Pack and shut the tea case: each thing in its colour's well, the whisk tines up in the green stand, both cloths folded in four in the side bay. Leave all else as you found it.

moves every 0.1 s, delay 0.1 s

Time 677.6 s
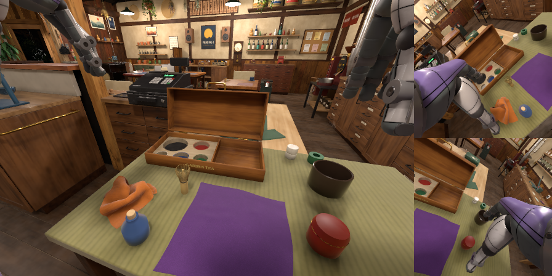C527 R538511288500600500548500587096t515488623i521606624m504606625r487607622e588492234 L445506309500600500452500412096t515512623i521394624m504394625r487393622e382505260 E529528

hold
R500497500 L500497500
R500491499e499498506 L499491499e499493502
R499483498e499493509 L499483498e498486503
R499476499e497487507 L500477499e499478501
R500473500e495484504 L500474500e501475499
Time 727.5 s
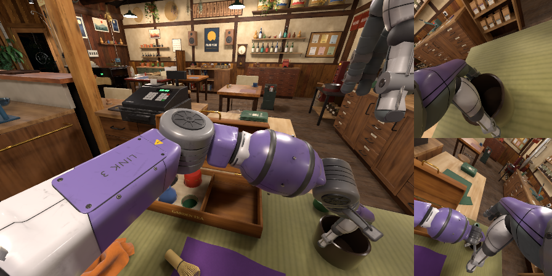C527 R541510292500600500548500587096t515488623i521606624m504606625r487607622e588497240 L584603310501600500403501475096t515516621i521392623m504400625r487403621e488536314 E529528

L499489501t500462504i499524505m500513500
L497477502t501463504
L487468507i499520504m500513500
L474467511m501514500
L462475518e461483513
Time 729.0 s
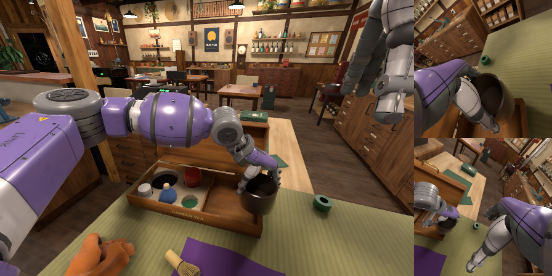C527 R541511292500600500548500587096t515488623i521606624m504606625r487607622e588498240 L532584335500600500403500475096t515511623i521395624m504400625r487403621e435528320 E529528

L453492522
L452493523
L452492523
L452492523e472503484
L452492523e475502485
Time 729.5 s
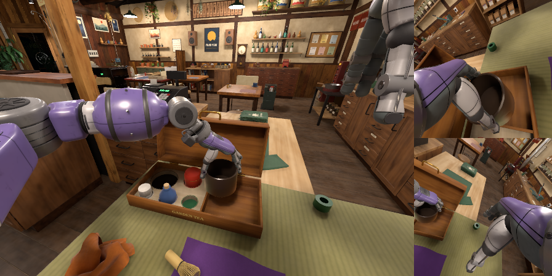C527 R541511292500600500548500587096t515488623i521606624m504606625r487607622e588497240 L507580347501600500403500475096t515511623i521395624m504400625r487403621e415530312 E529528

L452492524e479502486
L452493523e482504488
L452493523t500466503m500516500e485504489
L452493523e488502490
L451496523e490501492
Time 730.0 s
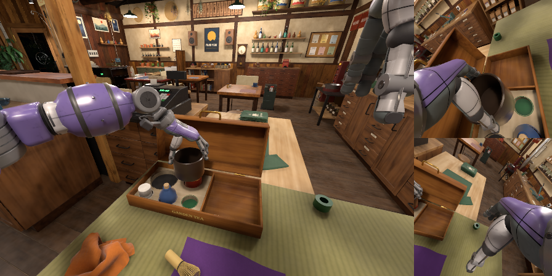C527 R541510292500600500548500587096t515488623i521606624m504606625r487607622e588497240 L481577359501600499403500475096t515511623i521395624m504400625r487403621e404532305 E529528

L455502522
L462512518
L472522513
L483528508
L491529505
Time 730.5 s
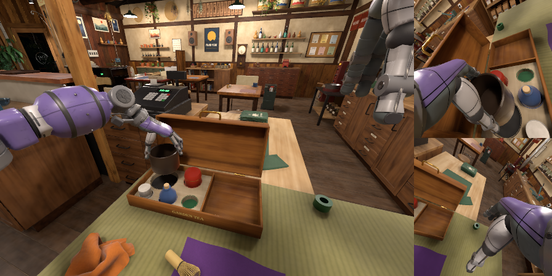C527 R541511292500600500548500587096t515488623i521606624m504606625r487607622e588498240 L459581370500600499403500475096t515511623i521395624m504400625r487403621e400534302 E529528

L496527502
L499521501
L500511500
hold
hold
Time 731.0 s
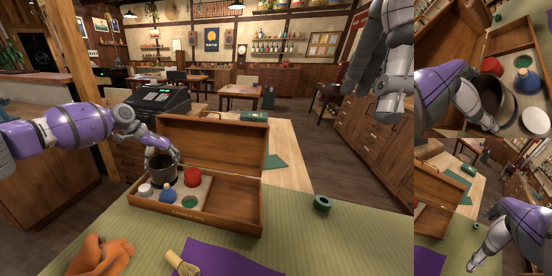C527 R541511292500600500548500587096t515488623i521606624m504606625r487607622e588497240 L457593371500600499403500475096t515511623i521395624m504400625r487403621e401538303 E529528

hold
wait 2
L500501501
L500504502
L500505502
L499505501
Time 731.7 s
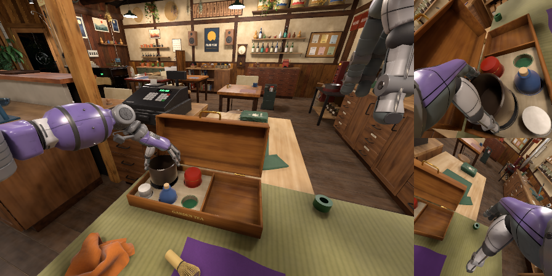C527 R541511292500600500548500587096t515488623i521606624m504606625r487607622e588497240 L457594372500600500403500475096t515511623i521395624m504400625r487403621e401538303 E529528

L499505500
L500505500
L501504500
L500504500t499467503m501516500
L500505500
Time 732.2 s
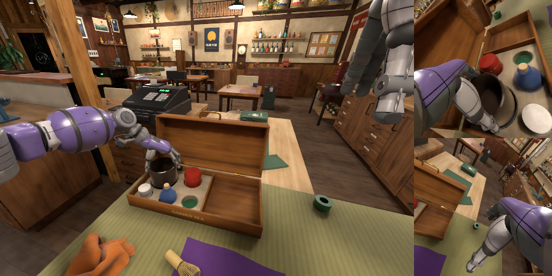C527 R541511292500600500548500587096t515488623i521606624m504606625r487607622e588497240 L456597372500600500403500475096t515511623i521395624m504400625r487403621e401539304 E529528

L500505500
L500505500
L500505500
L500505500
L500505499
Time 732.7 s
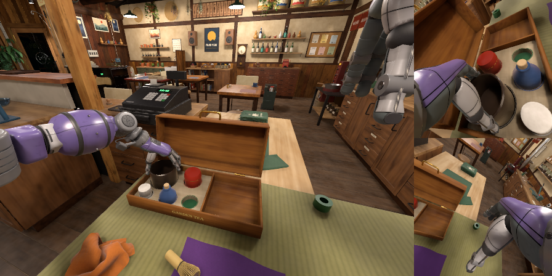C527 R541511292500600500548500587096t515488623i521606624m504606625r487607622e588497240 L456600372500600500403500475096t514511623i521395624m504400625r487403621e402540304 E529528

hold
hold
Lt501468503
hold
L500499500500500500500
hold
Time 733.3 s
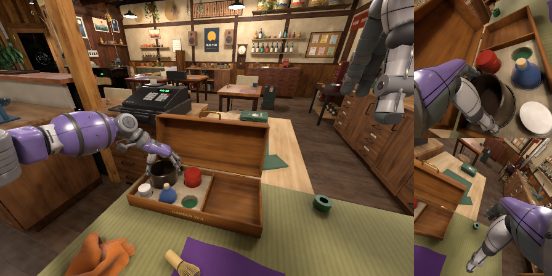C527 R541511292500600500548500587096t515488623i521606624m504606625r487607622e588498240 L456601372500600500403500475096t514511623i521395624m504400625r487403621e402540304 E529528

hold
hold
L500500500t501473503i498518504m501514500
Lt500489502i499507502m500506500
Lt500501500i501500500m500499500
Li500499500m500499500r500499500
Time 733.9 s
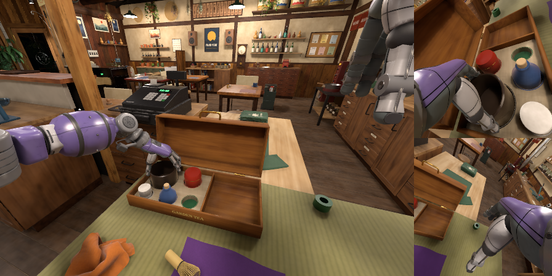C527 R541511292500600500548500587096t515488623i521606624m504606625r487607622e588497240 L457601372500600500403500475096t515511623i521395624m504399625r487403621e402540304 E529528

Lt499502500i500500499m500499500r500497500
Li500499499m500498500r500496500
Lt500502499i500496497m500495499r500494500
Lt500503499i500494497m500494499r500490499
Lt501502499i500497499m500496499r500492499
L500494500500498500500t501500500i500501501r500496499
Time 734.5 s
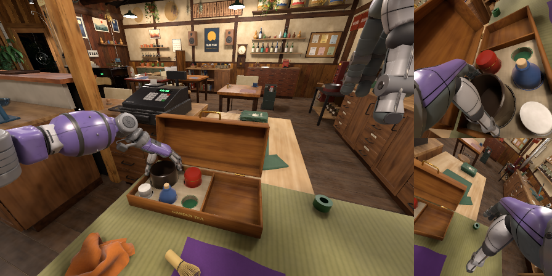C527 R541511292500600500548500587096t515488623i521606624m504606625r487607622e588497240 L457601372500600500403500475096t514516621i522389621m504393625r487395621e402540304 E529528

L499484499500496500500t500498501i499503502
L501476495500492500500t500498501i499504502
L503471490500488500500t500499500i500502501
L506472483500485500500
L509474476500483500500
